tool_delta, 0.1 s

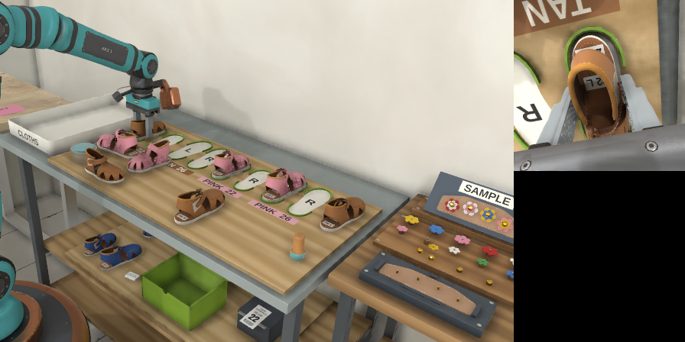R -332 644 1519, 0 100 0, -79 0 62, 43. Base. Camera 675, 3 45 89, 100 -7 0

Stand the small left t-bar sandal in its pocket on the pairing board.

R500501500500499500514 B500500500
